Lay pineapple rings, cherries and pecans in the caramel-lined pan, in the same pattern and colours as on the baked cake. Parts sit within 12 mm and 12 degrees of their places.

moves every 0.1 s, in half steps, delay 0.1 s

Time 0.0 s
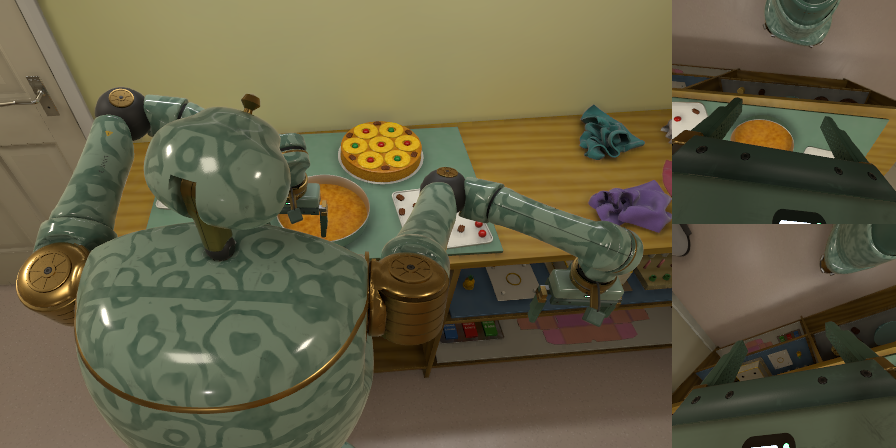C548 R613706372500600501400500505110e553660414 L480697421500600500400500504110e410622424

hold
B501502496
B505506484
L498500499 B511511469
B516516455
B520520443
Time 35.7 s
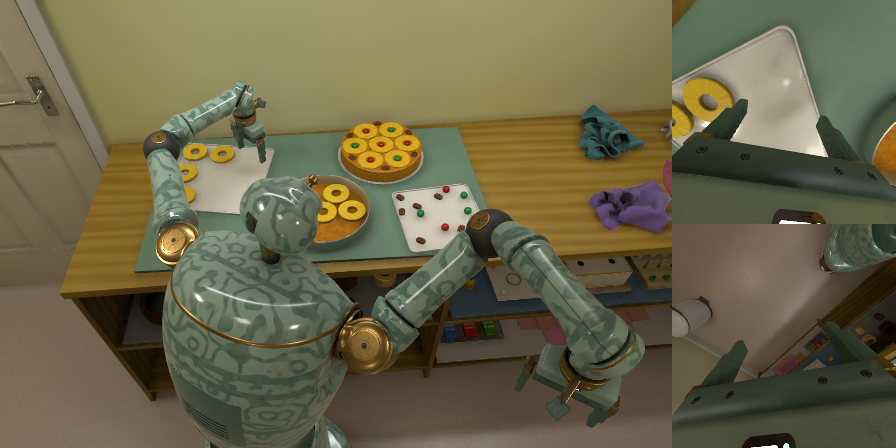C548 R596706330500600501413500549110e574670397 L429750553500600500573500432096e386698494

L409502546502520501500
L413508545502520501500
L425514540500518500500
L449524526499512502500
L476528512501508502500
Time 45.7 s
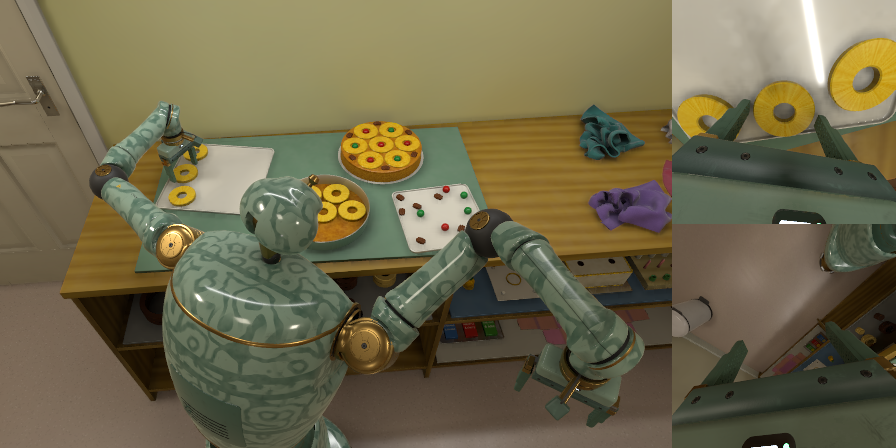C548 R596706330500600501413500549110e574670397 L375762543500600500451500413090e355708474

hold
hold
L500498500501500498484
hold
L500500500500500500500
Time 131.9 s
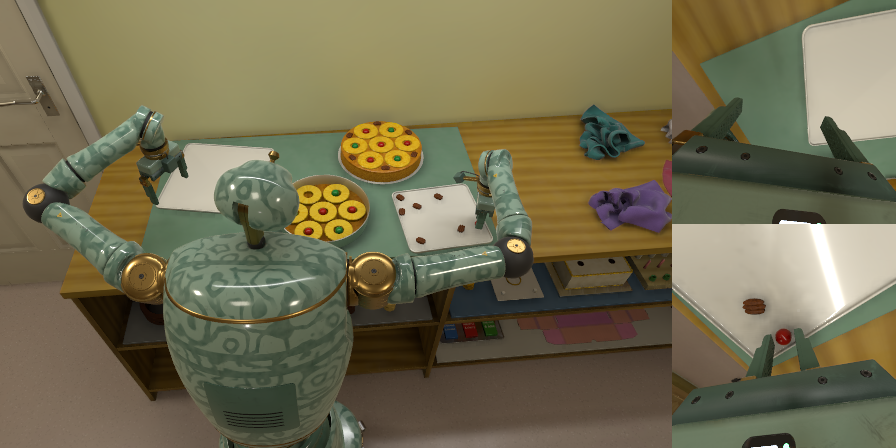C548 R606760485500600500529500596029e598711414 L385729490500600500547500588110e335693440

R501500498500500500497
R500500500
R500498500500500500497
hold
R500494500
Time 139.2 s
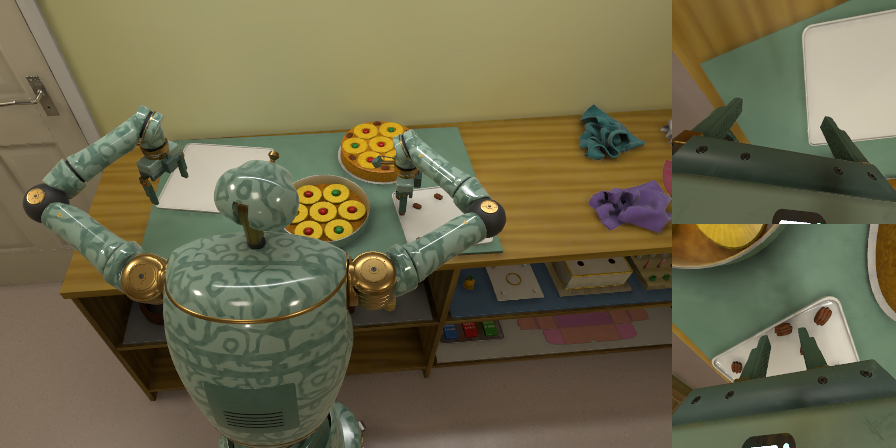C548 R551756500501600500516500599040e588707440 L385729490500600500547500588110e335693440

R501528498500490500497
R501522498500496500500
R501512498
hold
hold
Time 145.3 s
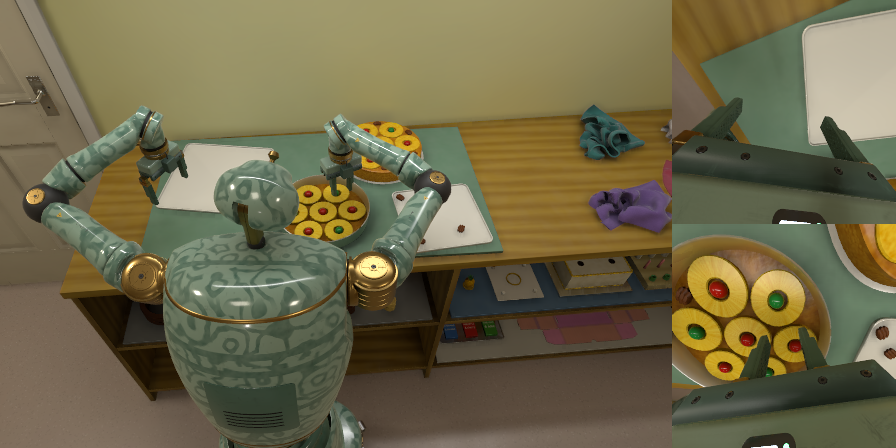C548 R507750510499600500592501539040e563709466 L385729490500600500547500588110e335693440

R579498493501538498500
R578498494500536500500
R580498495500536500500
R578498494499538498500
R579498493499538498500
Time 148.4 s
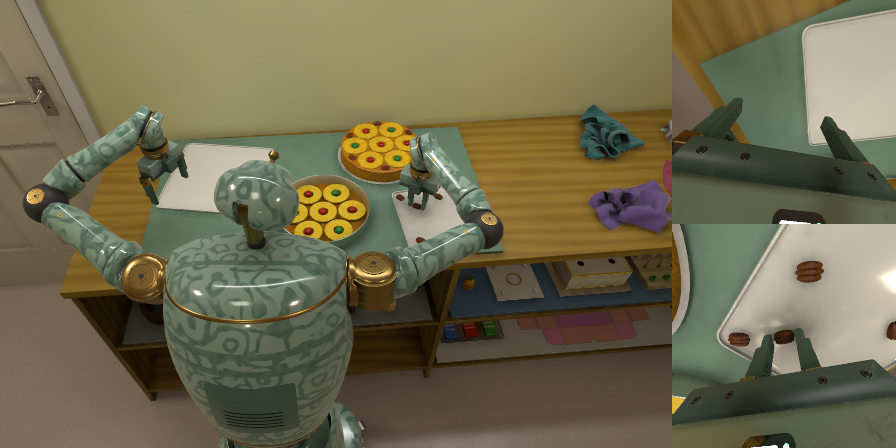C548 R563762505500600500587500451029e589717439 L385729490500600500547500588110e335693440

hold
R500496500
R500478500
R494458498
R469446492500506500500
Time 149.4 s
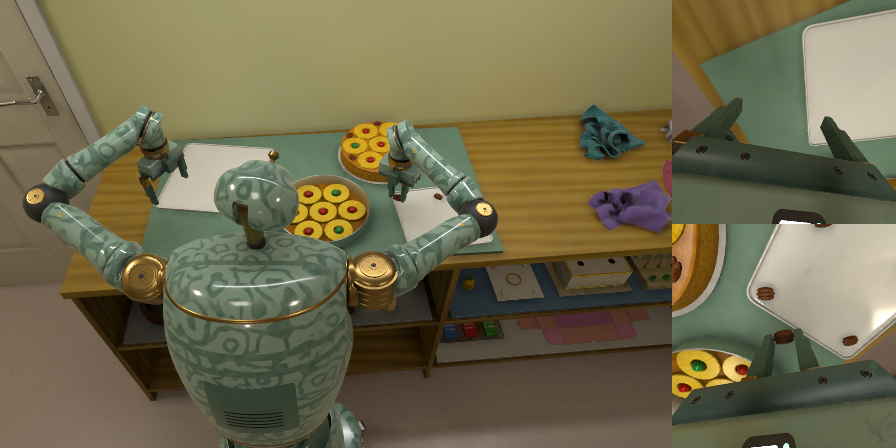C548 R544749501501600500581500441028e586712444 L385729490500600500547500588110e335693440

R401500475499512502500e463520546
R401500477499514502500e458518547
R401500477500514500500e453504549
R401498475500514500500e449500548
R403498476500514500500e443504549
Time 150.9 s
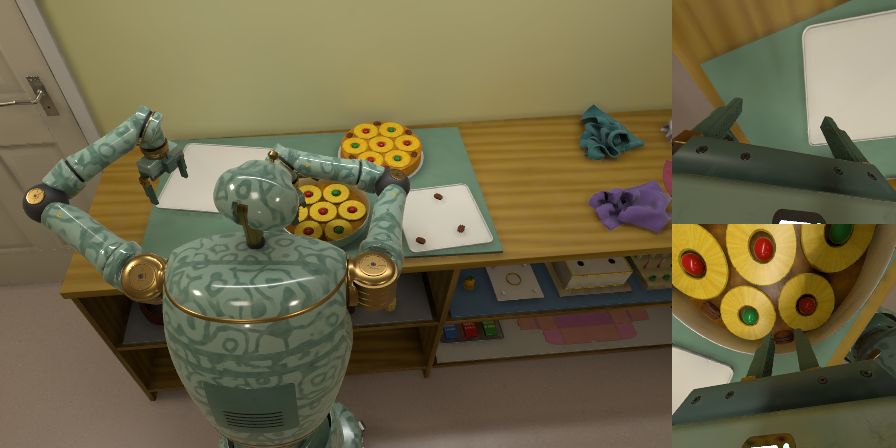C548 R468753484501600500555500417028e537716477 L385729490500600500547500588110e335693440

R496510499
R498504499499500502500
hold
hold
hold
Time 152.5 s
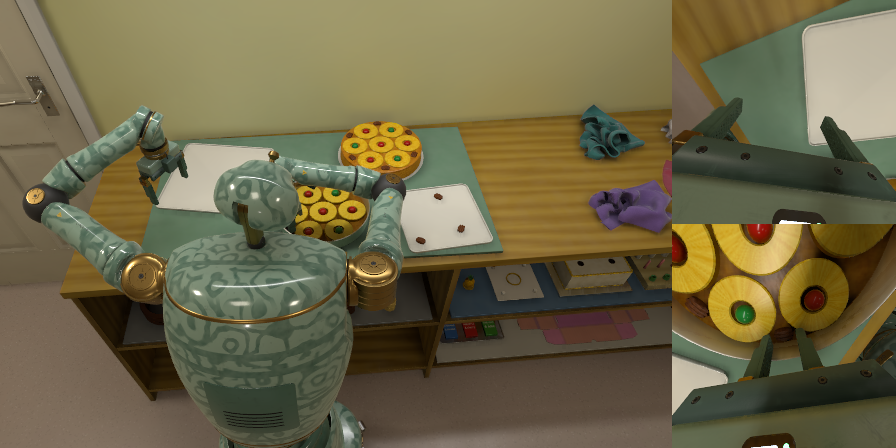C548 R466760484500600500555500416033e535720477 L385729490500600500547500588110e335693440

R518434497500496500500
R541426495500490500500
R569442492501486498500
R591466487500486500500
R603488487498486499500
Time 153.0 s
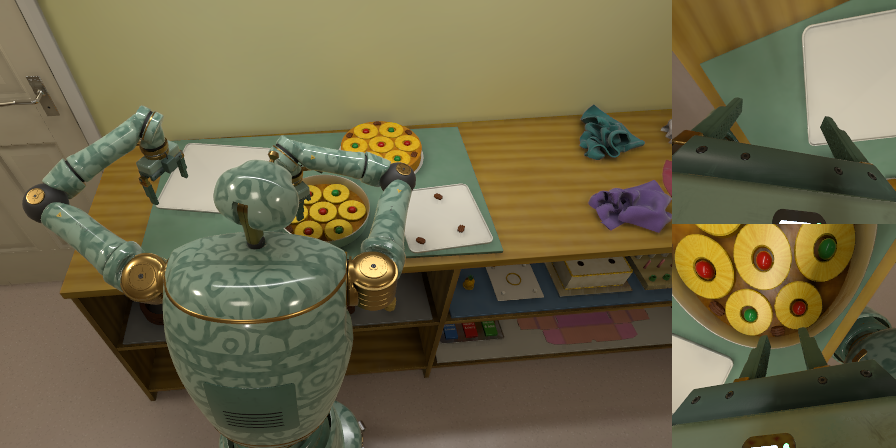C548 R474744483500600501560500420040e543709475 L385729490500600500547500588110e335693440

R606502485498486499500
R604508485498486499500
R604510485499486498500
R606510485499486498500
R606508485498486499500
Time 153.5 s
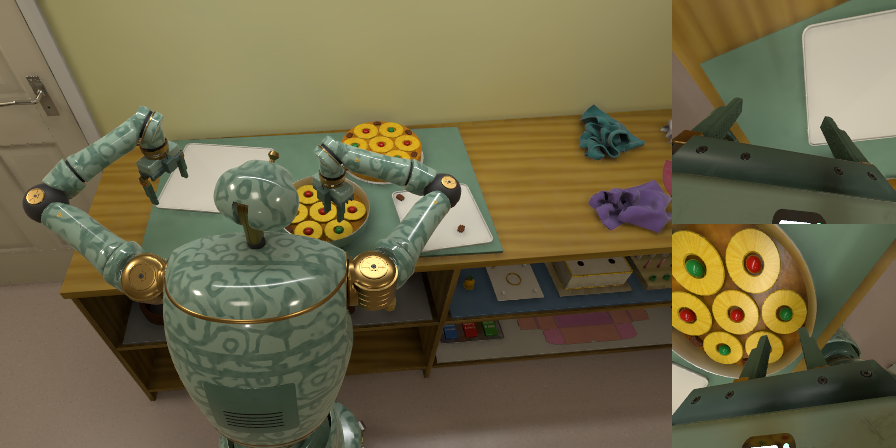C548 R502744479500600500570500429040e569708462 L385729490500600500547500588110e335693440

R606508485500486500500
R604508485500486500500
R604508485498486499500
R603510487499486498500
R603510487501486498500
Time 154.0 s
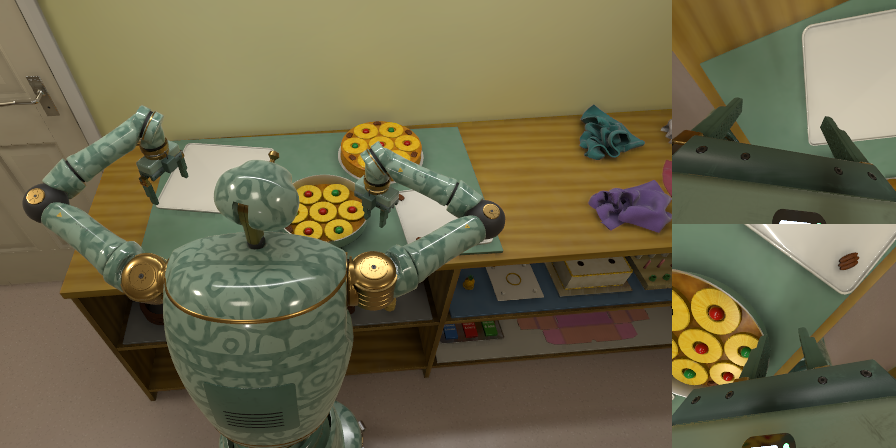C548 R531746475499600500579501439040e590709438 L385729490500600500547500588110e335693440

R603512487500486500500
R599518488500486500500
R588524489498488499500
R560528492499492498500
R528530495501494498500
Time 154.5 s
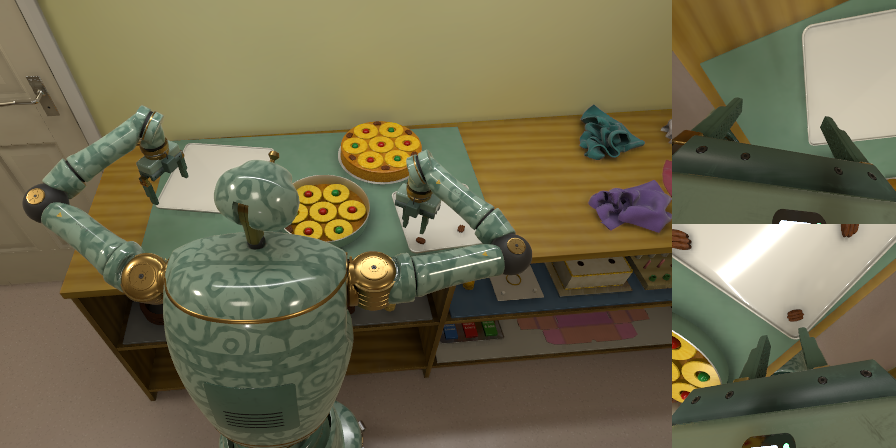C548 R558751472499600500586501450040e598711414 L385729490500600500547500588110e335693440

R509522498
R502510499
R502504499
hold
hold
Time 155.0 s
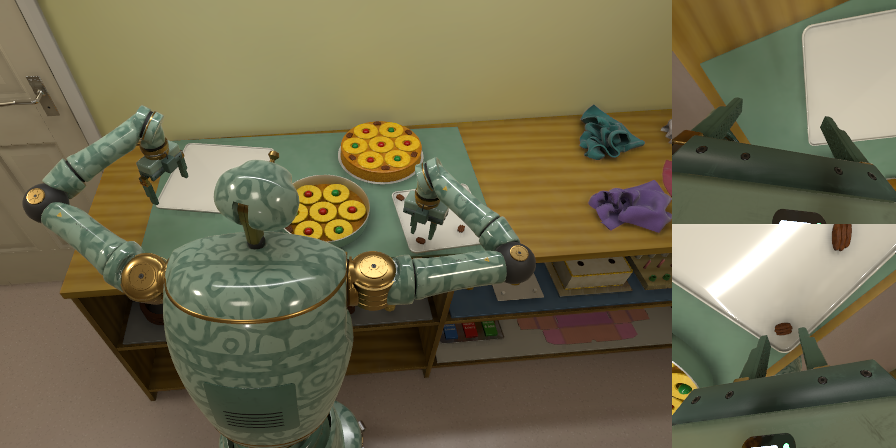C548 R562756471500600500588500452040e599712411 L385729490500600500547500588110e335693440

hold
hold
R498512499500502500497
R498524499500504500496
R498528499
R499522498
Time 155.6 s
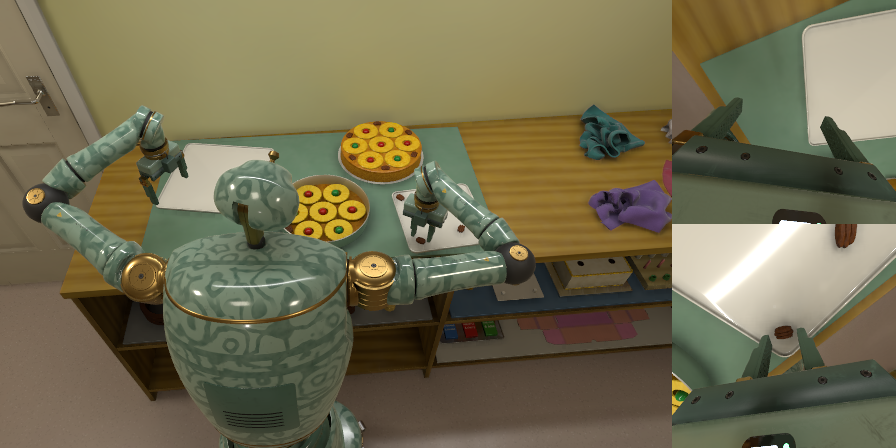C548 R562759472500600500587500450036e599712411 L385729490500600500547500588110e335693440

R501512498
hold
hold
R498500499500500500497
R498500499500500500496
hold
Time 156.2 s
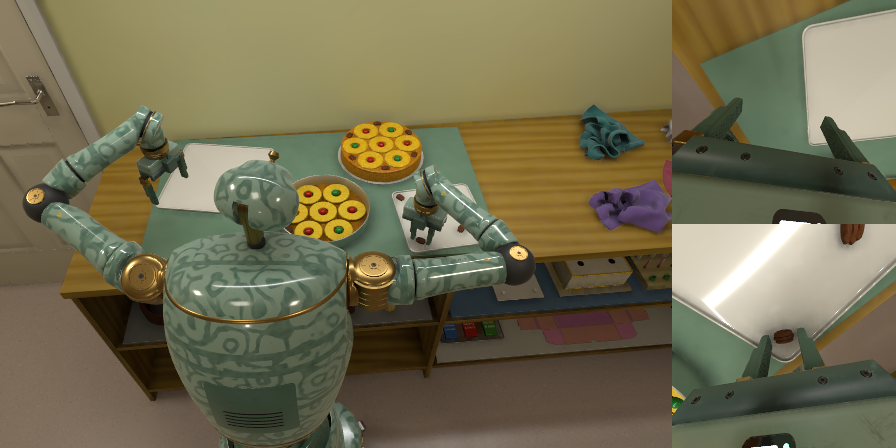C548 R562762472500600500587500450036e599713411 L385729490500600500547500588110e335693440

R501498498
hold
R500498500500500500497
hold
R500500500500500500497
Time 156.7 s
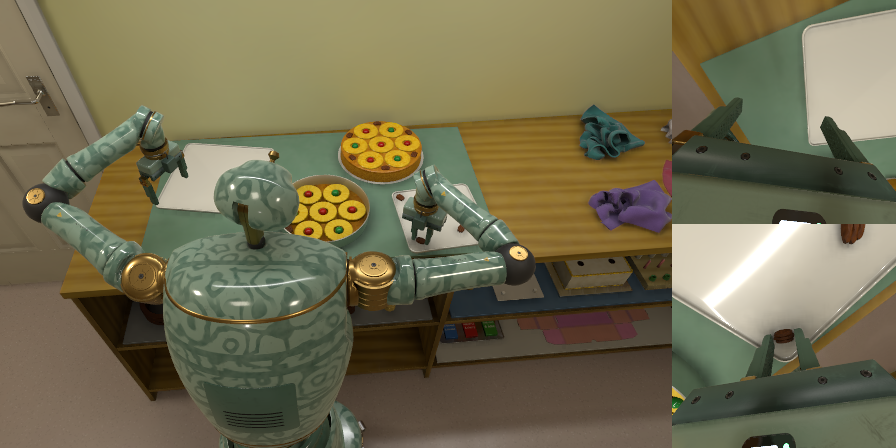C548 R562762472500600500587500450029e599713411 L385729490500600500547500588110e335693440

R501500498
hold
R501496498
R498476499
R492456500500498500500
R465446501500490500500
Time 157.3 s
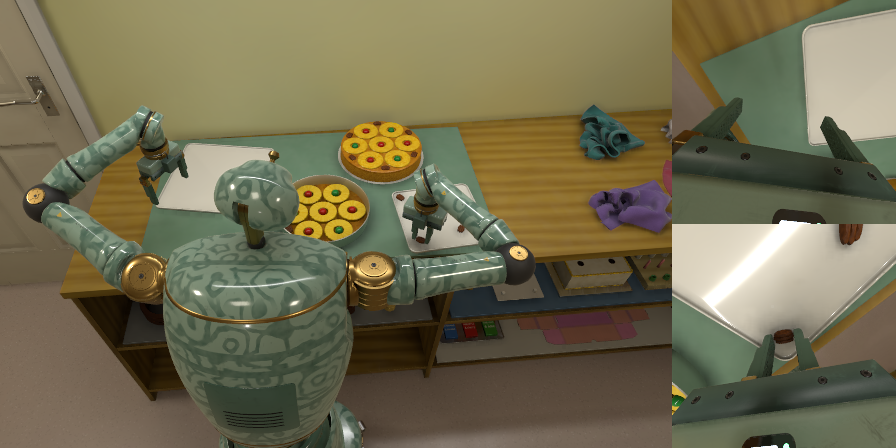C548 R562760472500600500587500450028e599712411 L385729490500600500547500588110e335693440

R434446500500482500500
R409462500500476500500
R397480499500476500500
R395492498500476500500
R392496500499476502500e461488591
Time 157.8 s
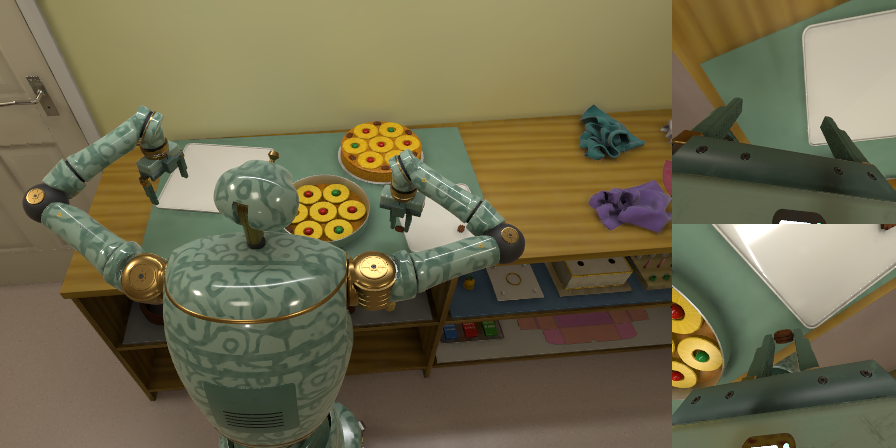C548 R543749472501600500594499465028e595710426 L385729490500600500547500588110e335693440

R390498499499476502500e449490596
R392498500499476502500
R390500499499476502500
R390502499501476502500
R394508500501476502500
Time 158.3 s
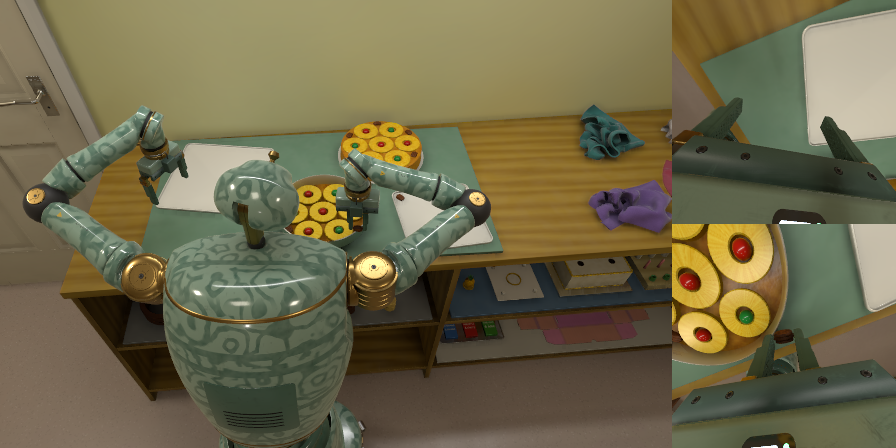C548 R513748472501600500599499488028e580708452 L385729490500600500547500588110e335693440

R402518500499478502500
R436528499499484502500
R471532500501490502500
R492524500
R498512499
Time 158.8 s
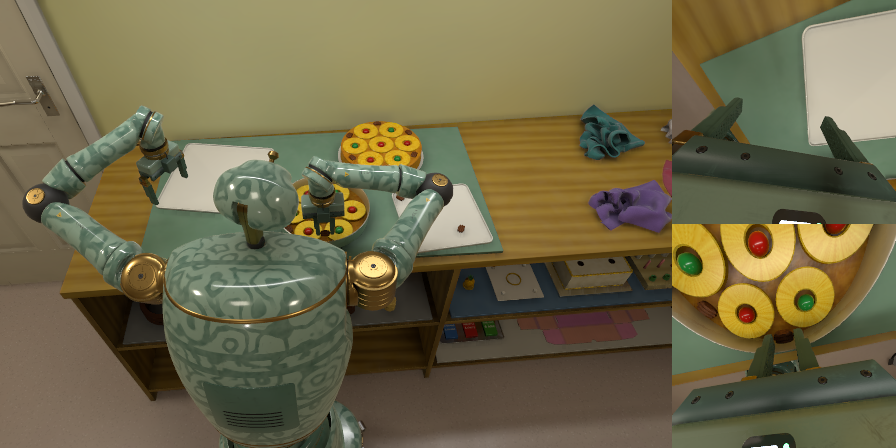C548 R492754472501600500600499505028e563711467 L385729490500600500547500588110e335693440

R498504499
hold
hold
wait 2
R498508491
R496518484
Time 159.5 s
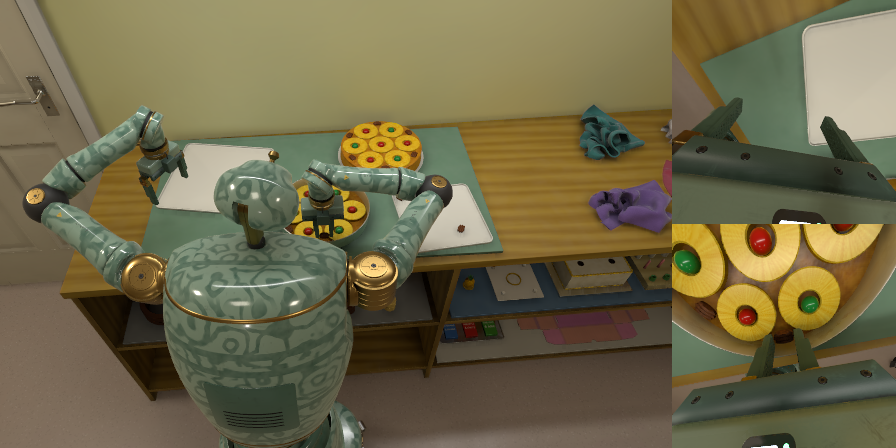C548 R492755472500600500600500505028e563712467 L385729490500600500547500588110e335693440

R497520487
R500516494500500500505
hold
hold
hold
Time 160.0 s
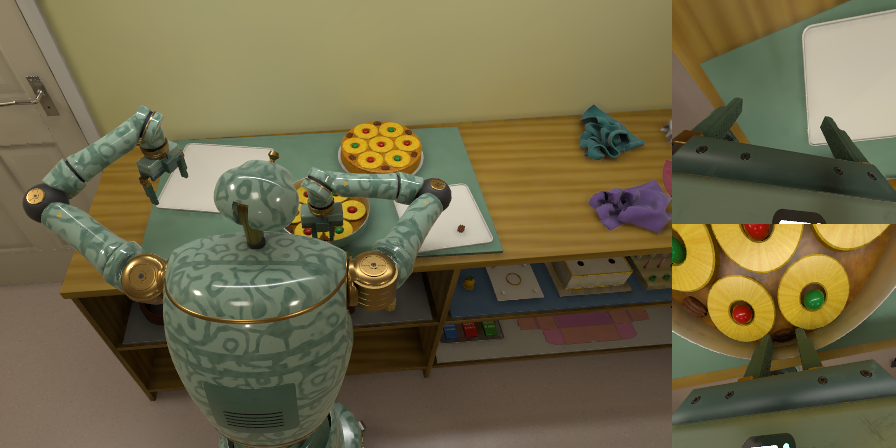C548 R491760470500600500600500505033e562715467 L385729490500600500547500588110e335693440

R500496500
R500478500
R504454499500496500507
R524436502500488500500
R550432507498478499500
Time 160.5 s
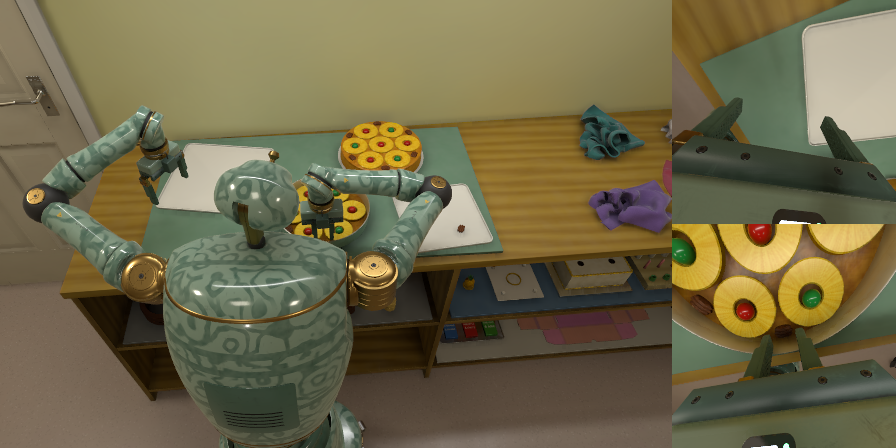C548 R492755470500600500600500506035e562712467 L385729490500600500547500588110e335693440

R578450509498474499500
R597476510498472499500
R605494510498472499500
R606502513500472500500
R606506513500472500500
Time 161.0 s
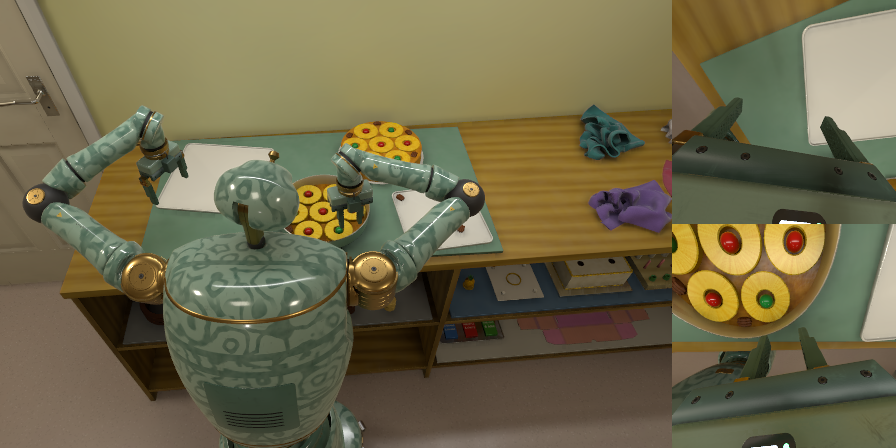C548 R513744472500600500595501530040e580704451 L385729490500600500547500588110e335693440

R606508513500472500500
R606508513498472499500
R606506513499472498500
R608506513501470498500
R608506513500472500500
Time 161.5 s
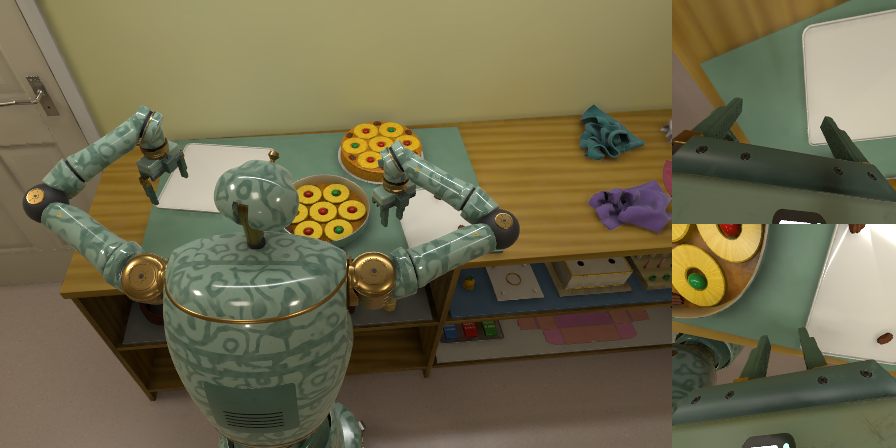C548 R543746476499600499584501554040e594706428 L385729490500600500547500588110e335693440

R608508515500472500500
R608508515501472498500
R608508515501472498500
R608510513501472498500
R604518514501472498500
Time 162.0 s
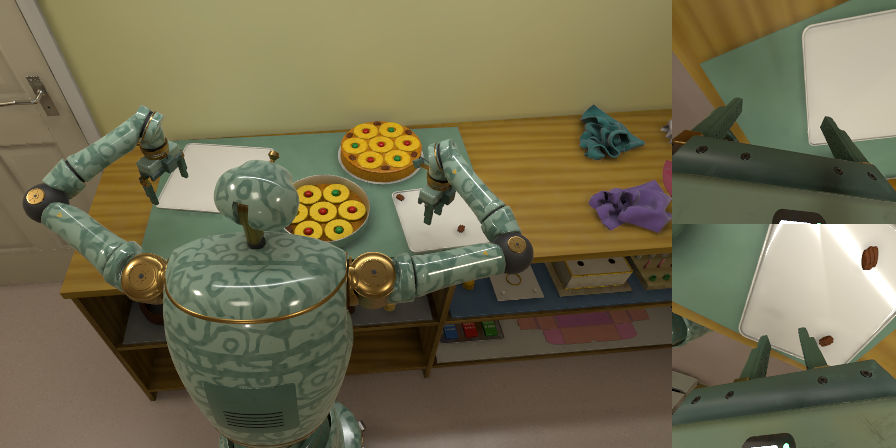C548 R572748480499600500567501575040e598709415 L385729490500600500547500588110e335693440

R594524513501474498500
R564530507501482498500
R532532503501490498500
R512524501
R504512501499498498500
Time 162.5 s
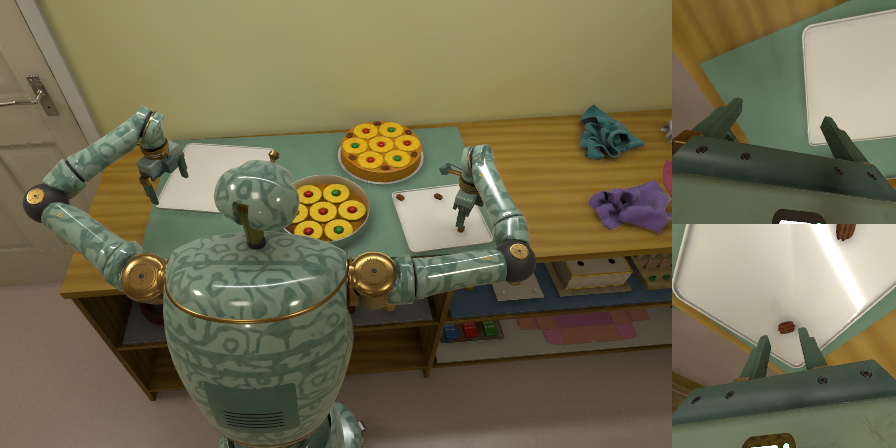C548 R592754482499600500551500586040e599711411 L385729490500600500547500588110e335693440

hold
R500500500500500500500
hold
hold
hold
R500512500500496500497
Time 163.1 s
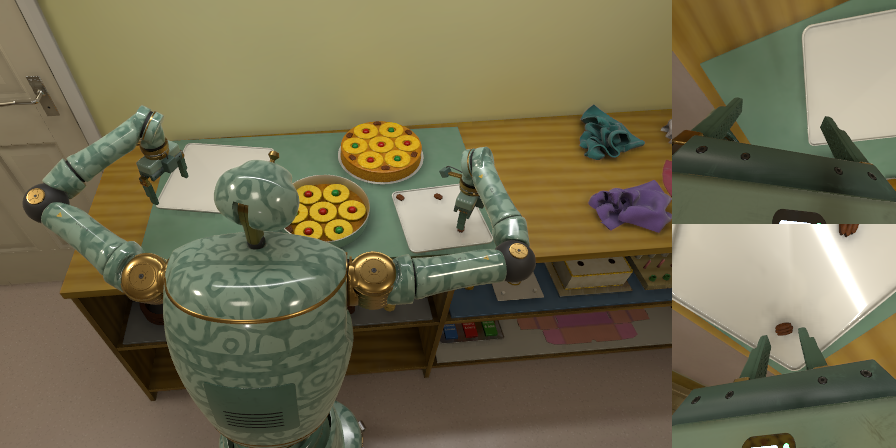C548 R593756482500600500550500587040e599711411 L385729490500600500547500588110e335693440

R500526500500492500496
R501528498502492501500
R501524498
R499512498500498500500
R498504499
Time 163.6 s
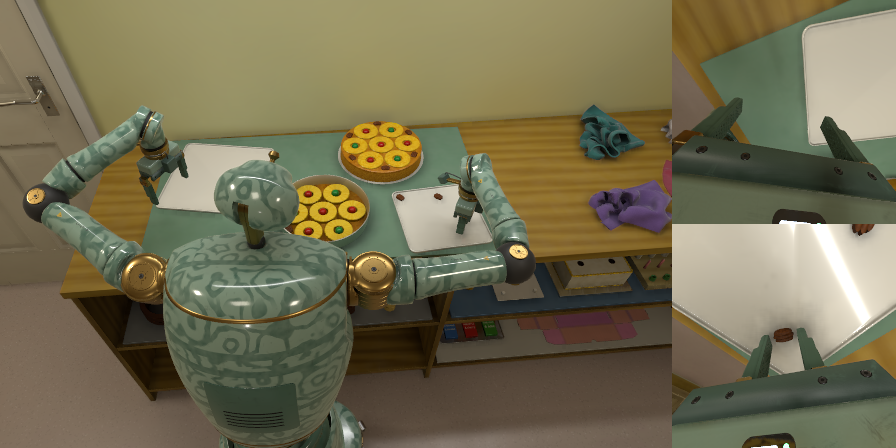C548 R593762482500600500546500589036e599712411 L385729490500600500547500588110e335693440

hold
R501498498500500500497
R501498498
R500498500500500500497
hold
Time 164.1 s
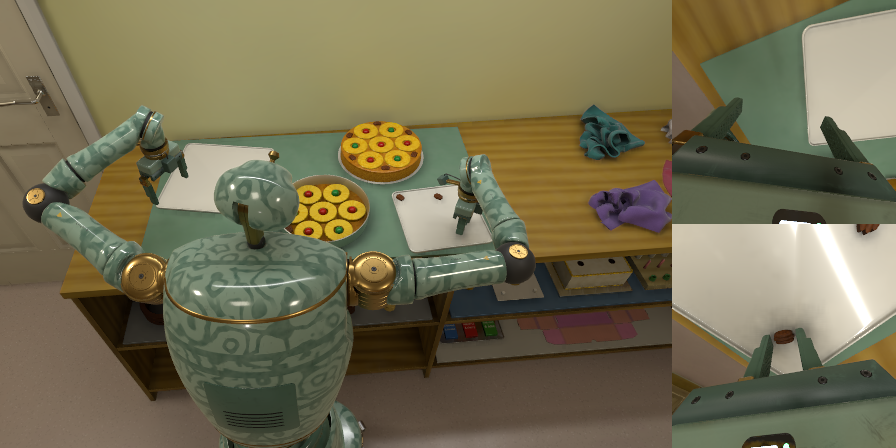C548 R593762482500600500546500589033e599712411 L385729490500600500547500588110e335693440

R501500498500500500497
hold
R501496498
R498478499
R494456500
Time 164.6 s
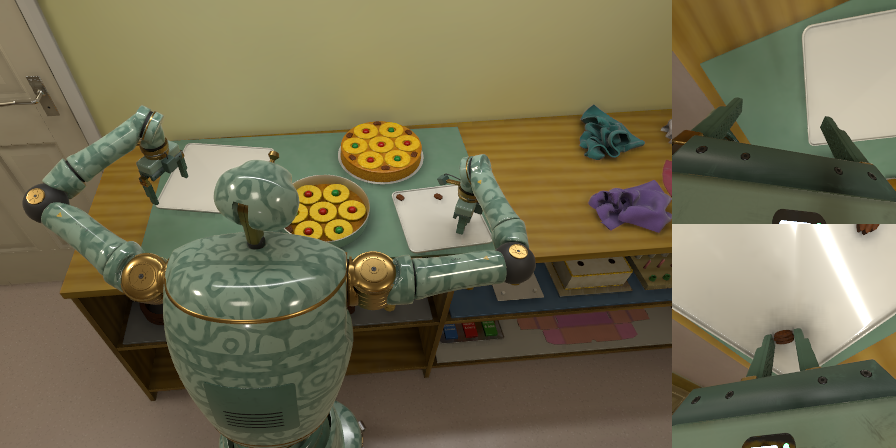C548 R593762482500600500546500589028e599712411 L385729490500600500547500588110e335693440

R468444502
R439446504
R415460506
R401478504
R398492503500500500500e491486539
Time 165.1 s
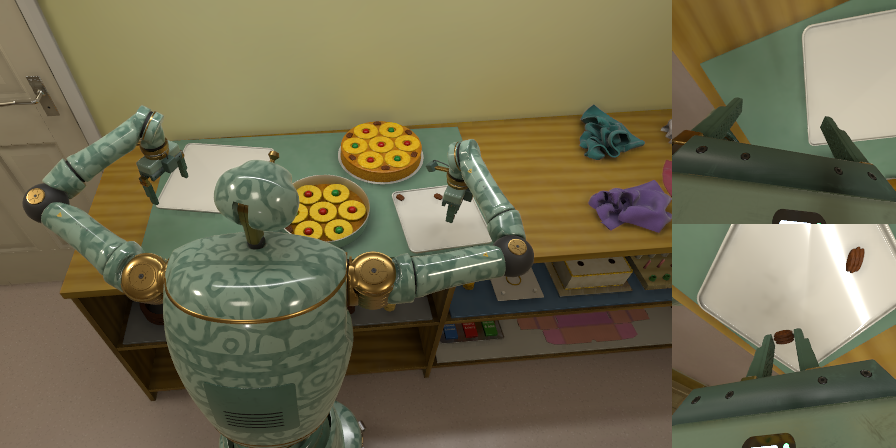C548 R581750483500600500545500589028e598710415 L385729490500600500547500588110e335693440

R396498503e488484544
R395498504
R395498504
R395498504
R395498504
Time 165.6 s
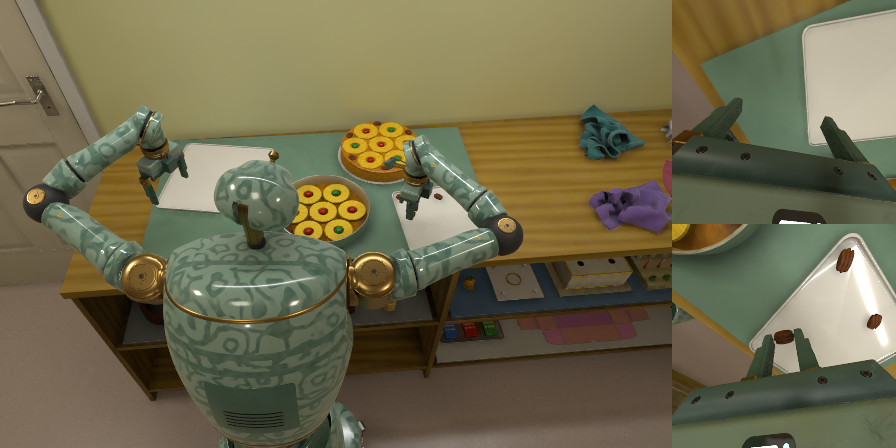C548 R552748485500600500545500589028e594706428 L385729490500600500547500588110e335693441

R395500506502500501500
R395502506
R399510506
R410520504
R441528503
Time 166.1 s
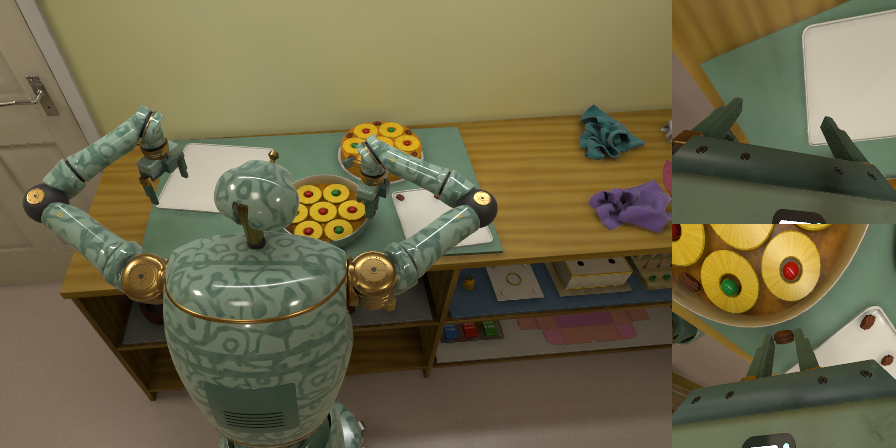C548 R524749487501600500545499589028e583705448 L385729490500600500547500588110e335693441

R475530501
R492522498
R496512499
hold
hold
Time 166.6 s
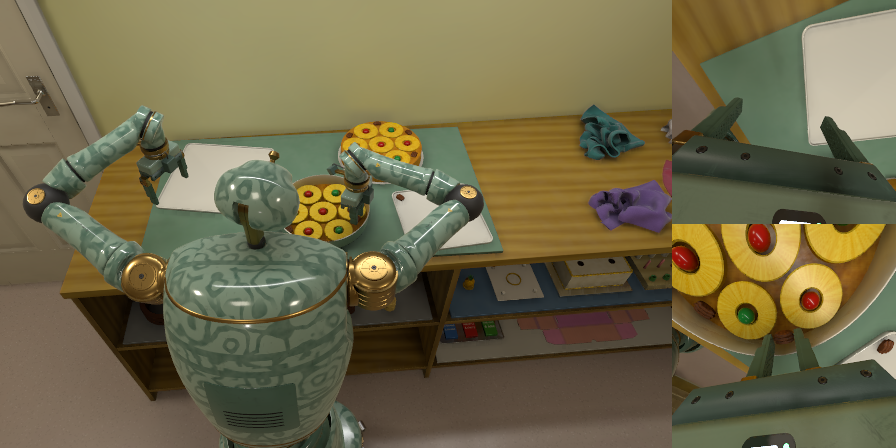C548 R516755487500600500545500589028e578708454 L385729490500600500547500588110e335693441

hold
hold
hold
R507508498
R511518497
R509518496
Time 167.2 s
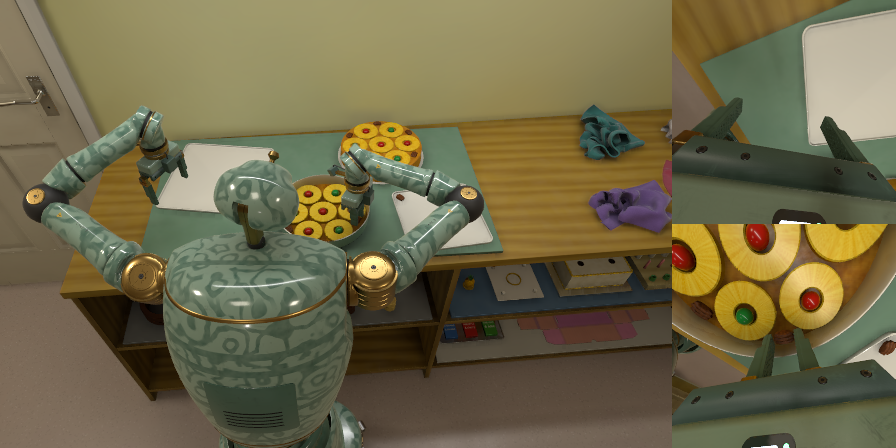C548 R516757487500600500546500589028e579709453 L385729490500600500547500588110e335693440

R503514497500500500505
R501508498
hold
hold
R501496498
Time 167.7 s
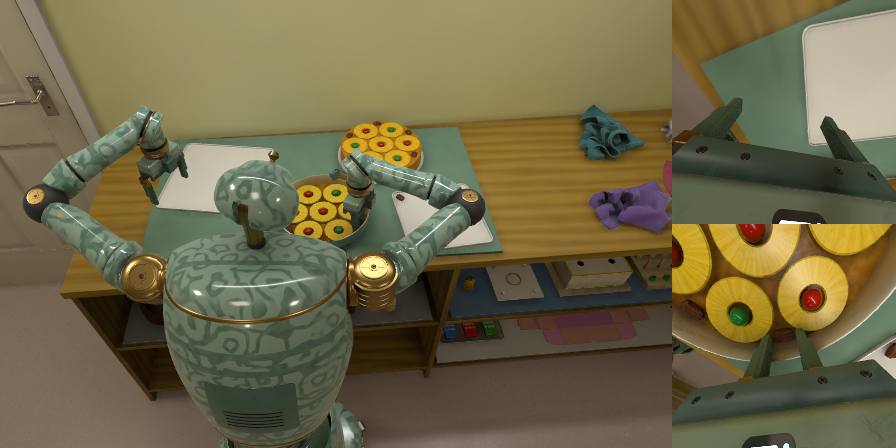C548 R517760487500600500545500589033e580711452 L385729490500600500547500588110e335693440

R501478498
R502458501500502500500
R507448504500516500500
R514448508500530500507
R528458512500536500500
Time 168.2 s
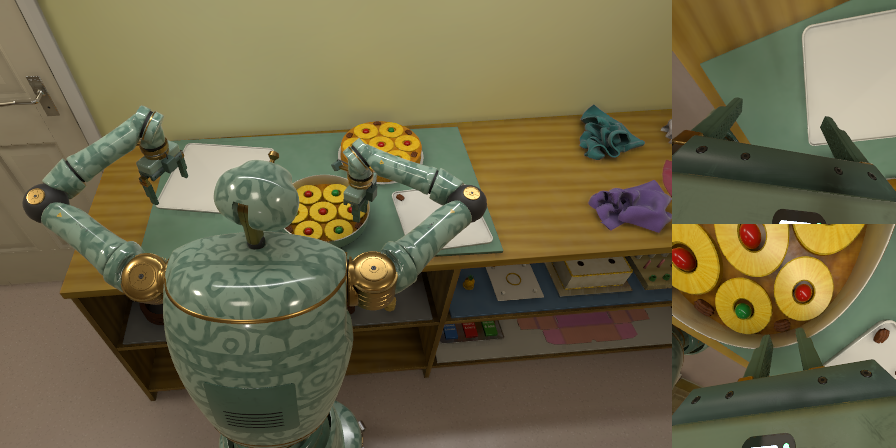C548 R518751487500600500553500585033e580707452 L385729490500600500547500588110e335693440

R539468517501538498500
R546478521501538498500
R548488521500536500500
R550496522500536500500
R550500522501536498500
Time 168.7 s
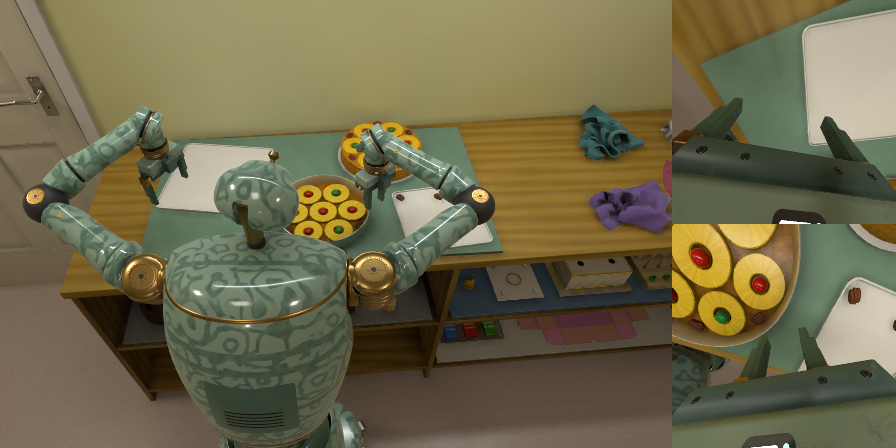C548 R530744492499600500579501562040e583704447 L385729490500600500547500588110e335693440

R550502522501536498500
R550504522501538498500
R550504522501538498500
R550504522501536498500
R550504522501536498500
